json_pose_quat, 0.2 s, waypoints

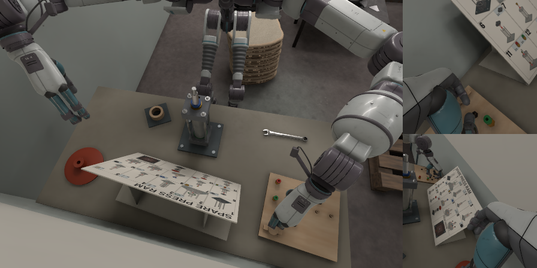R 718 -354 305, 0 0 -100, 80 60 0, 87, tips 21 4 153, 34 111 155, 10 111 155. L 889 284 39, 0 0 -100, -87 50 0, 8, tips 24 -38 134, 26 -79 135, 9 -54 92. Base. Camera 999 88 789, -42 -13 -90, -16 98 -6
{"right": {"position": [0.718, -0.354, 0.305], "rotation": [0.002, 0.445, 0.896, -0.001], "gripper": 0.087, "thumb": [0.021, 0.004, 0.153], "index": [0.034, 0.111, 0.155], "middle": [0.010, 0.111, 0.155]}, "left": {"position": [0.889, 0.284, 0.039], "rotation": [0.001, -0.501, 0.865, 0.001], "gripper": 0.008, "thumb": [0.024, -0.038, 0.134], "index": [0.026, -0.079, 0.135], "middle": [0.009, -0.054, 0.092]}, "base": [0.000, 0.000, 0.000]}

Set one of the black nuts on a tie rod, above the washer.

{"right": {"position": [0.718, -0.353, 0.304], "thumb": [0.022, 0.004, 0.153], "index": [0.034, 0.112, 0.155], "middle": [0.010, 0.112, 0.155]}, "left": {"position": [0.890, 0.284, 0.021], "rotation": [0.001, -0.505, 0.863, 0.001], "thumb": [0.024, -0.039, 0.134]}}
